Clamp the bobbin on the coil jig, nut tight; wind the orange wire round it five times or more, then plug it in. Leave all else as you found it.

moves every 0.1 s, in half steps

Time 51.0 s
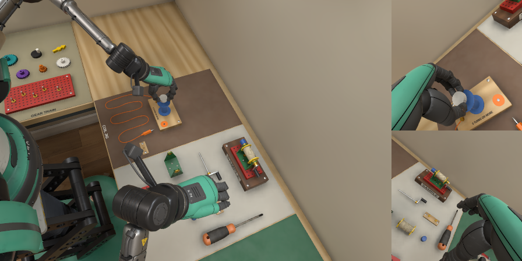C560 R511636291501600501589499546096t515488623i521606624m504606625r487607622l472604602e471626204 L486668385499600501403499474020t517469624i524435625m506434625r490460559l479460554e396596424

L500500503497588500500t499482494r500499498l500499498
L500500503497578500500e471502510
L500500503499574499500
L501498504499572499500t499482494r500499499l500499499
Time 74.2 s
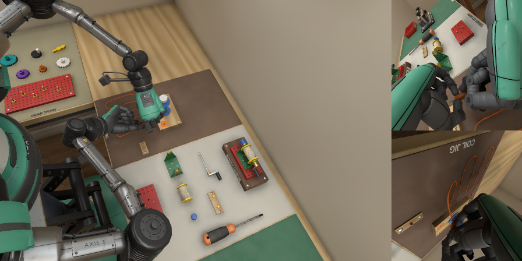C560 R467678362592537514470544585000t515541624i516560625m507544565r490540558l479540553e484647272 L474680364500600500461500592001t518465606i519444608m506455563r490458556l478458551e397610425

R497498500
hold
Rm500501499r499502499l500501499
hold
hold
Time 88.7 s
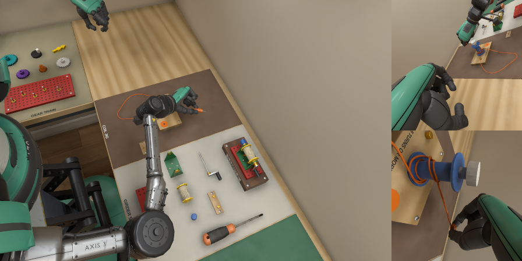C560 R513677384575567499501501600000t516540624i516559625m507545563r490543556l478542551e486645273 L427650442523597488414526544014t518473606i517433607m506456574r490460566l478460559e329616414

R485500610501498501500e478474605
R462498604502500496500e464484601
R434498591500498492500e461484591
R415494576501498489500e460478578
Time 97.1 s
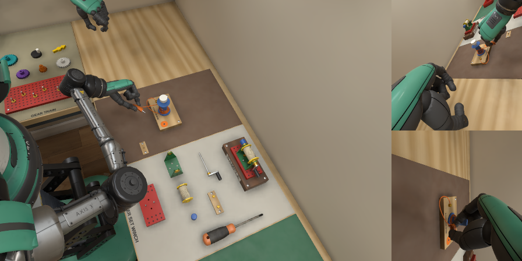C560 R462675379552581473546500589000t515539624i516559625m507545563r490543556l478541551e467651299 L427650442523597488414526544014t518473606i517433607m506456574r490460566l478460559e329616414

R519500473515520529500e539484468
R521500476517520528500e535490464
R524500476518518527500e522508459
R525500477520518528500e511520455
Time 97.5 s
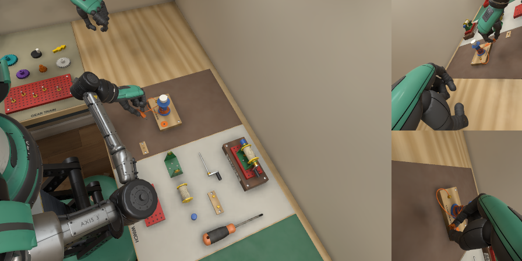C560 R466675374530593479558500581000t515539624i516559625m507545563r490543556l478541551e474650291 L427650442523597488414526544014t518473606i517433607m506456574r490460566l478460559e329616414

R527500479521520527500
R527500482521520524500
R528502483521520524500
R528502486523520523500
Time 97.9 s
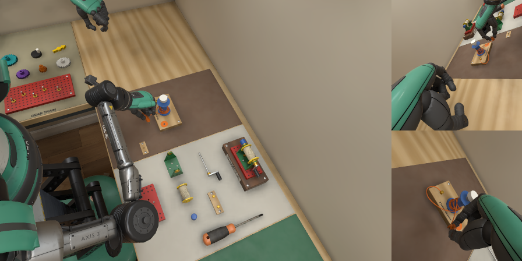C560 R471676371508599492570500571000t515539624i516559625m507545563r490543556l478541551e475656281 L427650442523597488414526544014t518473606i517433607m506456574r490460566l478460559e329616414

R529502487523520523500
R529500490524520521500
R529500490526520520500
R527502492526520517500
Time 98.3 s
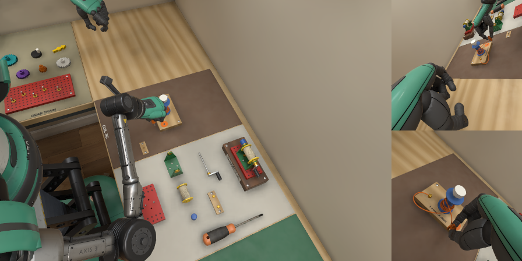C560 R477676369492599510580500560000t515539624i516559625m507545563r490543556l478542551e474661272 L427650442523597488414526544014t518473606i517433607m506456574r490460566l478460559e329616414

R524502494526522517500
R524502497527522516500e475530469
R524502497527522516500
R523502496529522514500
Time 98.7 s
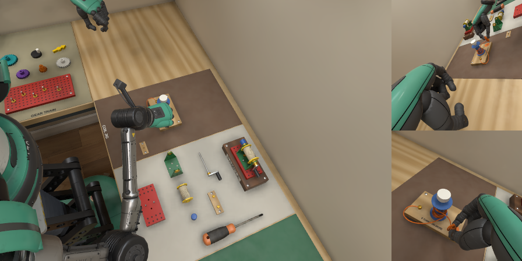C560 R482676370483593532589500546000t515539624i516559625m507545563r490543556l478541551e469667265 L427650442523597488414526544014t518473606i517433607m506456574r490460566l478460559e329616414

R521502497528522513500
R517502498521520508500
R516502499512518505500
R508500500506512500500
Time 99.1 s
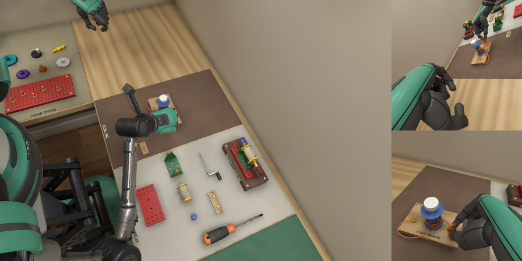C560 R486676370483587547594500533000t515539624i516559625m507545563r490543556l478541551e465671261 L427650442523597488414526544014t518473606i517433607m506456574r490460566l478460559e329616414

hold
hold
hold
R500506497504500499500
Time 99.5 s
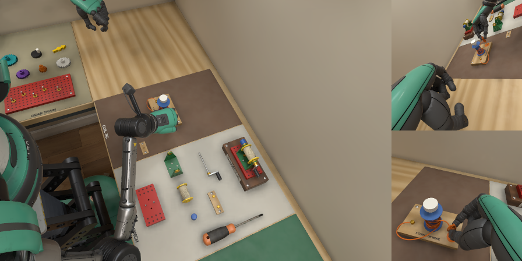C560 R486676370485587548595499532000t515539624i516559625m507545563r490543556l478541551e465671261 L427650442523597488414526544014t518473606i517433607m506456574r490460566l478460559e329616414

R500512497507500499500
R500510497506500497500
hold
hold
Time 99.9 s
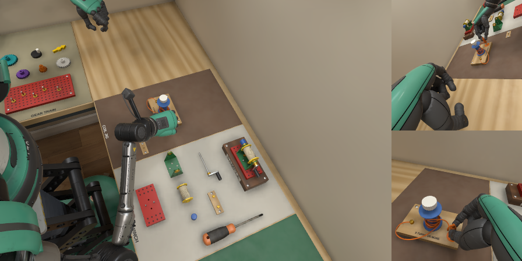C560 R486678370486585550595497532000t515539624i516559625m507545563r490543556l478541551e463672258 L427650442523597488414526544014t518473606i517433607m506456574r490460566l478460559e329616414

hold
R500502500
R501504499500500503500
R501508499
R500508500
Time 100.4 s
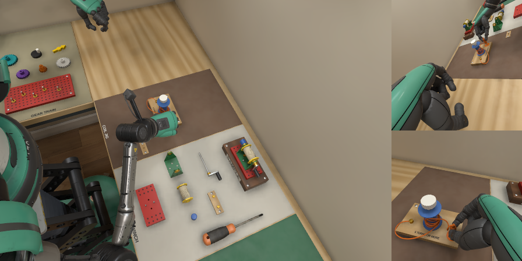C560 R486679370485585550595498532000t515539624i516559625m507545563r490543556l478542551e463672258 L427650442523597488414526544014t518473606i517433607m506456574r490460566l478460559e329616414

hold
hold
R500506500
R500510500
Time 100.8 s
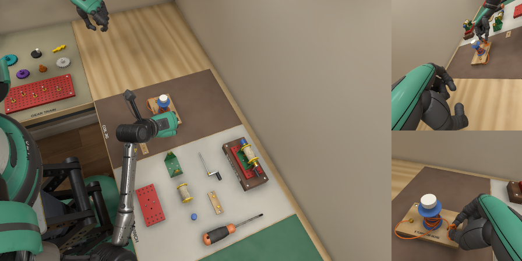C560 R486680370485585551595498532000t515540624i516559625m507545563r490543556l478541551e463672258 L427650442523597488414526544014t518473606i517433607m506456574r490460566l478460559e329616414

R499514499
R499518499
R500520500
R500518500
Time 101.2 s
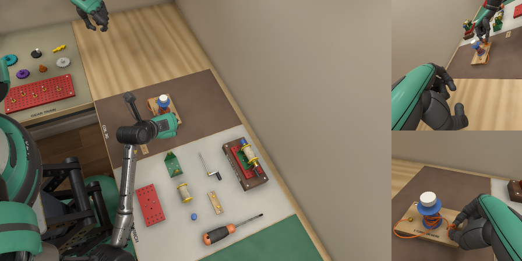C560 R486681370485585551595497532000t516540624i516559625m507545563r490543556l478541551e462673257 L427650442523597488414526544014t518473606i517433607m506456574r490460566l478460559e329616414

R497518500
hold
hold
R500516500
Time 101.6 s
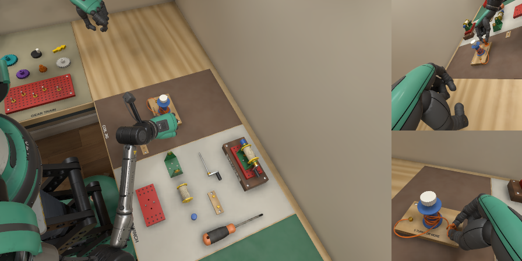C560 R486681370485585551595497532000t516540624i516559625m507545563r490543556l478541551e462673257 L427650442523597488414526544014t518473606i517433607m506456574r490460566l478460559e329616414

hold
R500518500
R500522500
hold
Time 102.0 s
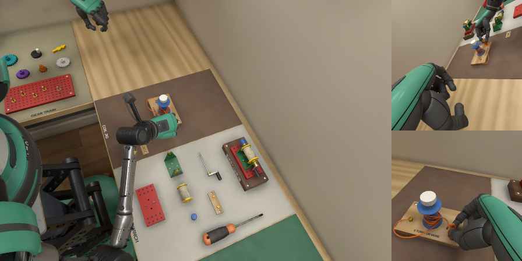C560 R486681370485584552595497532000t517539624i516559625m507545563r490543556l478541551e462673257 L426650442523597488414526544014t518473606i517433607m506456574r490460566l478460559e329616414

hold
R499512499t502532484i507469484r500500501
R500504500t502531484i506470484
R500504500t501511496i502489496r500500499
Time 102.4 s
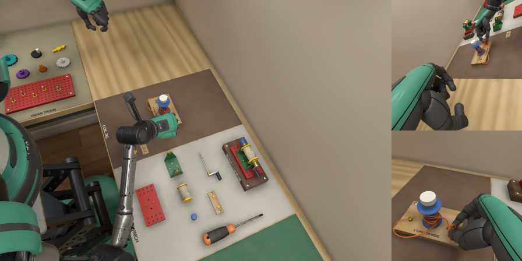C560 R486681370485585551595498532000t516540624i516559625m507545563r490543556l478542551e462673257 L427650442523597488414526544014t518473606i517433607m506456574r490460566l478460559e329616414

Rt501499500i500501500r500500499
Rt501498500
Rt500498500i499501500
Rt500498500i500501500
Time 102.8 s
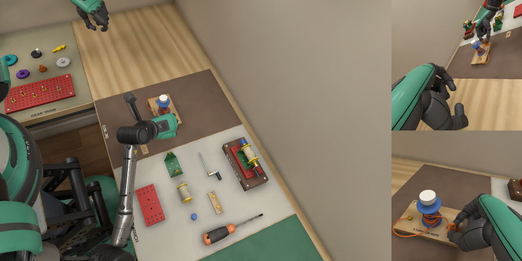C560 R486682370485585550595498532002t517537624i515562625m507545563r490543556l478541551e462673257 L427650442523597488414526544014t518473606i517433607m506456574r490460566l478460559e329616414

Rt500494500i500505500m500499502r500499501l500499501
Rt499493500i500506500m500501504r500497503l501497503
R500498500i499503500m500500505r500498506l501498505
Rt499497500i500499500m500499503r500499504
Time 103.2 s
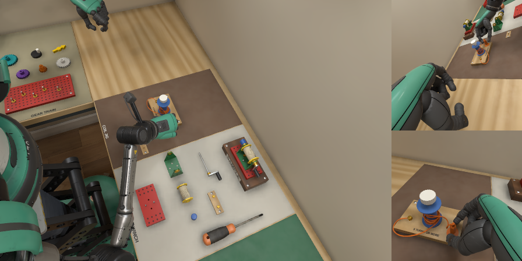C560 R486682370485585550595498532011t516530624i515567625m507545567r490540560l479539555e462673257 L427650442523597488414526544014t518473606i517433607m506456574r490460566l478460559e329616414

R500498500499500499500m499497505r500500503
R500492500495500494500t499499500i500498500r500501504l500500504
R499484501488502489500m500500505
R499476501481504482500m500500502r500500502l500500502
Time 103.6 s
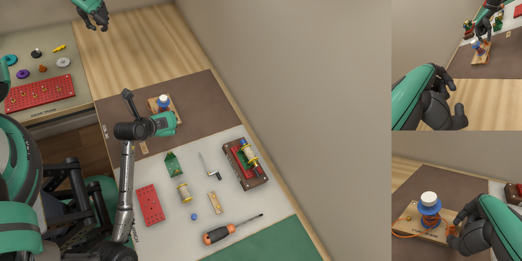C560 R486680370490589545595494531010t515529624i515565625m506543573r490541564l478539559e463672259 L427650442523597488414526544014t518473606i517433607m506456574r490460566l478460559e329616414

R497472500476504479500m500501502r500500502l500500501e525480537
R494474500476504479500r500499501
R489478502476504479500
R483484505474504477500m500500501
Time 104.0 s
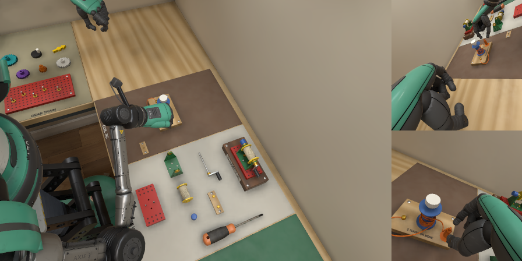C560 R485675369507596529594484530010t515529624i515565625m506543574r490540566l478539559e467668268 L427650442523597488414526544014t518473606i517433607m506456574r490460566l478460559e329616414

R480488505474504477500
R481492503478504482500
R483494502485504486500
R490498501491502492500
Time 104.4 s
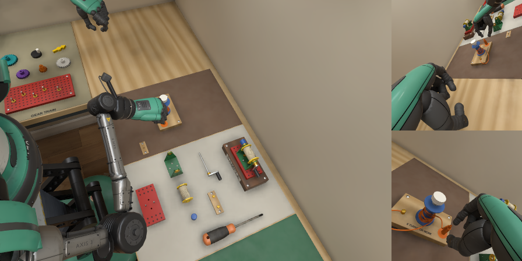C560 R482674369520597515592476530010t515529624i515565625m506543574r490540566l478539559e467665277 L427650442523597488414526544014t518473606i517433607m506456574r490460566l478460559e329616414

R497498500
R500500500500500500500
R500500500
hold
R499504501
R499510501
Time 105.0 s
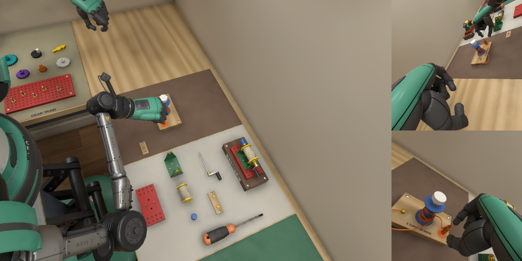C560 R481674369521597514592476530010t515529624i515565625m506543574r490540566l478539559e467665277 L427650442523597488414526544014t518473606i517433607m506456574r490460566l478460559e329616414

R499512501
R499514501
R500514503
R500514500
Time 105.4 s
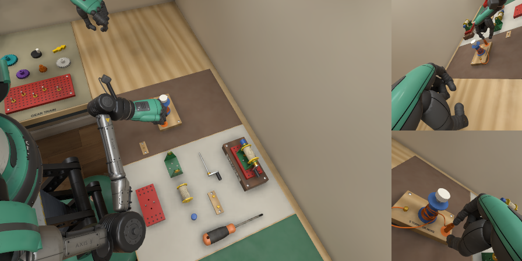C560 R481676370521597515592475530010t515529624i515565625m506543574r490540566l478539559e467666277 L427650442523597488414526544014t518473606i517433607m506456574r490460566l478460559e329616414

R499518499
R501524499
R501528499
R500534497i500497500e500504492
